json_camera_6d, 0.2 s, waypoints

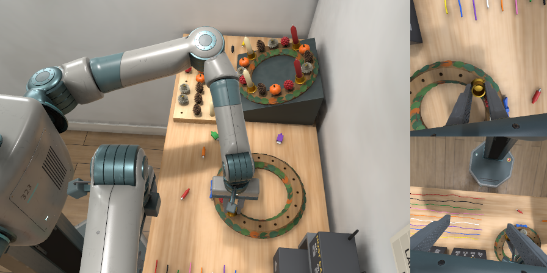R -126 196 734, 0 57 82, 14 -81 57, 128. L 85 225 1095, 1 57 82, -100 -5 4, 29. Base. Camera 1091, -1 -57 -82
{"right": {"position": [-0.126, 0.196, 0.734], "rotation": [-0.990, -0.114, 0.084, 0.141, -0.812, 0.566], "gripper": 0.128}, "left": {"position": [0.085, 0.225, 1.095], "rotation": [-0.063, 0.818, -0.572, -0.998, -0.049, 0.041], "gripper": 0.029}, "base": [0.000, 0.000, 0.000]}

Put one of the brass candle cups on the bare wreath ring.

{"right": {"position": [-0.125, 0.196, 0.735], "rotation": [-0.990, -0.114, 0.083, 0.141, -0.812, 0.566], "gripper": 0.128}, "left": {"position": [0.085, 0.232, 1.105], "rotation": [-0.063, 0.818, -0.572, -0.998, -0.050, 0.038], "gripper": 0.000}, "base": [0.000, 0.000, 0.000]}
